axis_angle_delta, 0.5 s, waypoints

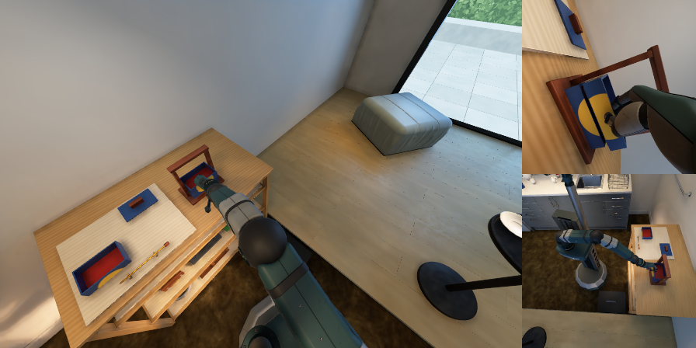R 16 802 95, 28 43 -86, -46 84 27, 0, tips 20 61 114, 21 73 127, 4 71 127. Base. Head 58 52. Camera -20 237 815, 33 52 -79, 85 -53 0

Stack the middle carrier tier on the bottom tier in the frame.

position: -0.3 0.8 0.0; rotation: 0.99 0.12 0.08 0.4; thumb: 0.1 1.2 -0.9; index: 0.0 -0.8 0.0; middle: 0.0 -0.7 -0.2
base: 0.0 0.0 0.0
head: -0.2 0.0
